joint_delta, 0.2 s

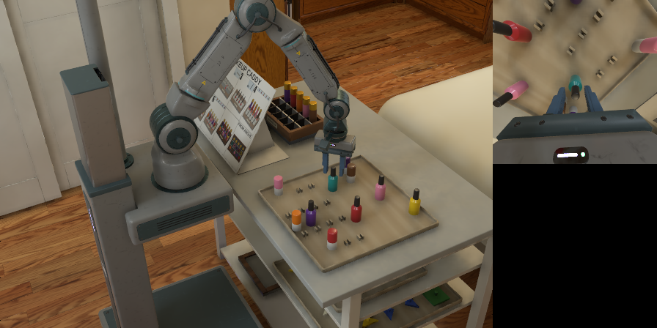R joints 7 34 -14 116 16 31 -74, 501 -138 78, 0 0 -100, -67 74 0, 37. Torso joints 488. Camera -311 -1344 1161, 33 74 -59, 90 -44 -5

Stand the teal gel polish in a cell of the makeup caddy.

R501504503504502490500500
